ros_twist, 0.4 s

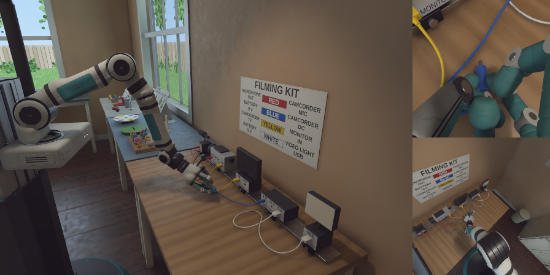R 714 10 48, 76 -29 -57, -64 -39 -66, 25, tips 0 24 109, 26 -8 108, 7 12 150, 16 -19 81, -11 -2 148. Base. Camera 625 -966 649, 6 94 -34, 100 -7 -2

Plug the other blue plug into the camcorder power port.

twist: {linear: {x: 0.025, y: 0.122, z: 0.005}, angular: {x: -0.01, y: 0.00, z: 0.67}}
gripper: {position: 0.010}
thumb: {thumb_x: 0.000, thumb_y: 0.000, thumb_z: 0.000}
index: {index_x: 0.000, index_y: 0.000, index_z: 0.000}
middle: {middle_x: 0.000, middle_y: 0.000, middle_z: 0.000}
ring: {ring_x: 0.000, ring_y: 0.000, ring_z: 0.000}
little: {little_x: 0.000, little_y: 0.000, little_z: 0.000}
cmd_vel: {linear: {x: 0.000, y: 0.000}, angular: {z: 0.000}}
